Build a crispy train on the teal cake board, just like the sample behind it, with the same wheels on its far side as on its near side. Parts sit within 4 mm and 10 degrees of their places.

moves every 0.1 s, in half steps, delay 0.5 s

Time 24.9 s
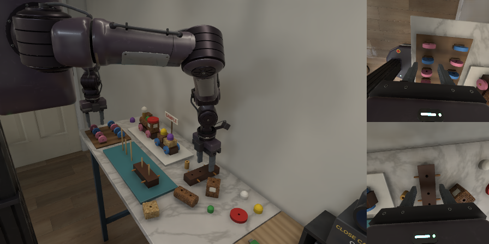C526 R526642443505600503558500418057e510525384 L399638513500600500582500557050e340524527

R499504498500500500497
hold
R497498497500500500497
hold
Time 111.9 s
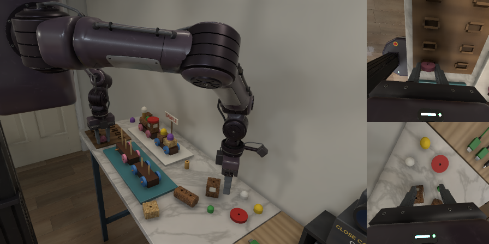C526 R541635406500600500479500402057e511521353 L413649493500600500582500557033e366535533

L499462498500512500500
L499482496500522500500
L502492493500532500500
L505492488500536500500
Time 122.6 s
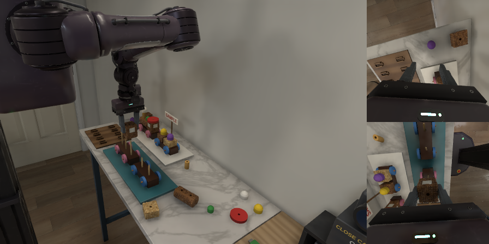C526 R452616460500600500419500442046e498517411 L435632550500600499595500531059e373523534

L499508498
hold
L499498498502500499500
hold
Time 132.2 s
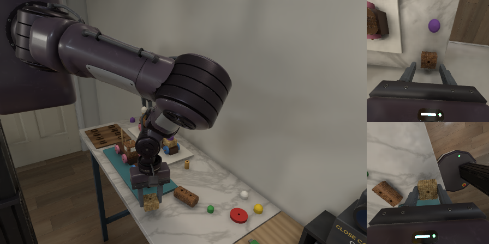C526 R480641393500600500406500467046e504531334 L453641571506600504440500580059e395540528

R486470584500484500500
R487484567500484500500
R493498538500488500500
R498510513502492499500
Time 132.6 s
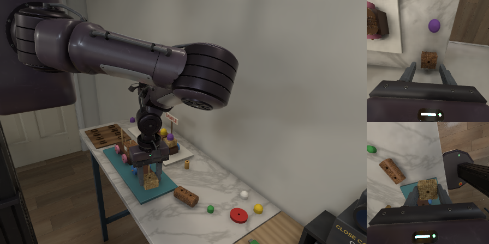C526 R478630407500600500410500456046e510528349 L454642571506600504440500580059e395540528

R500510500502496499500
hold
hold
hold
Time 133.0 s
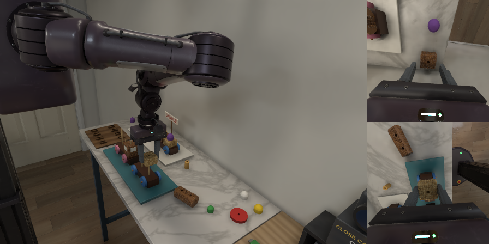C526 R475624426500600499416499445046e512526370 L453642572506600504440500580059e395540528

R497510497 L497498497
R497518497
R499520496
R501518496
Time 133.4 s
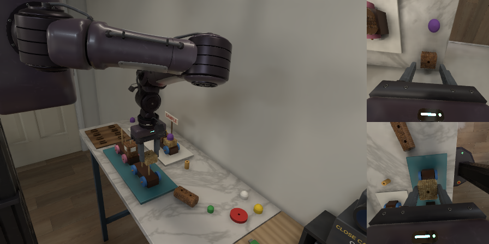C526 R475625428500600500418500442046e512527372 L453641571506600504440500580059e395540528

R499524496
R497530499
R499536498
R499536498
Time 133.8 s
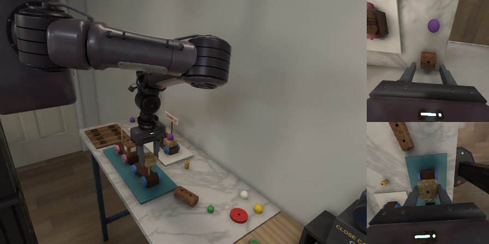C526 R474628428500600500418500442046e512528372 L453642571506600504440500580059e395540528

R499528496
R499518496
R499508498
hold
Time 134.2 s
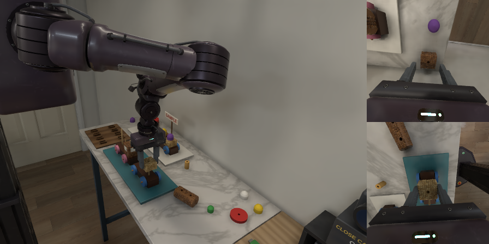C526 R474633428500600500418500442046e511532373 L453642571506600504440500580059e395540528

R499500496
hold
R499500496500500500513
hold
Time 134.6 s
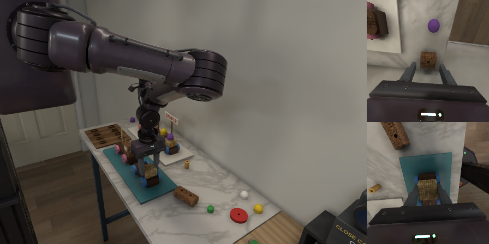C526 R474640428500600500418500442046e510535374 L453642571506600504440500580059e395540528

hold
hold
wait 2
R499496498
R499486498
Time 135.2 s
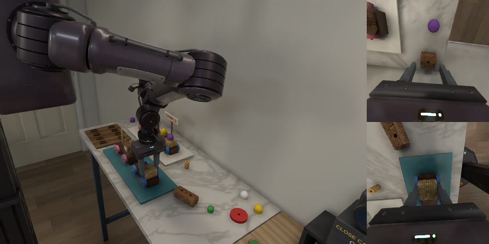C526 R474640428500600500418500442046e510536374 L453642571506600504440500580059e395540528

R499472498501500502500e504480499
R501458497
R505450494500498500497
R522464485500492500500
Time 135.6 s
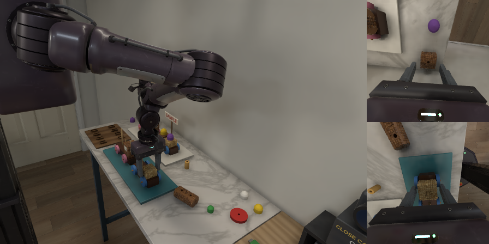C526 R474640428500600500418500442059e510536374 L453642571506600504440500580059e395540528

R544484472500484500500
R566500457500484500500
R582510447500484500500
R589520443500484500500e495484435
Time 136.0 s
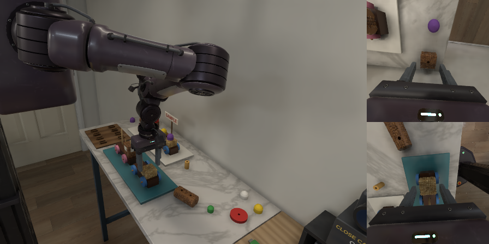C526 R474633428499600500418499442059e511532373 L453642571506600504440500580059e395540528

R587524444500484500500
R577528451500484500500
R563530460500484500500
R538528474501488497500
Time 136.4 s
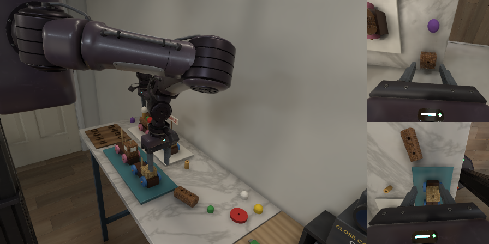C526 R486630421499600500425499434056e512527363 L453642571506600504440500580059e395540528

R515522489501492497500
R503512495
R499504498
hold
